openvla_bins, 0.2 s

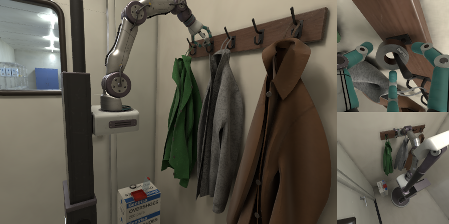R 198 -370 973, 68 54 50, 70 -28 -66, 63, tips 0 -39 123, 33 19 123, -32 19 123. Camera 1349, 3 -99 -16

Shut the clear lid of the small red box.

127 128 128 128 128 128 142 128 128 128 128 128 128 128 128 128
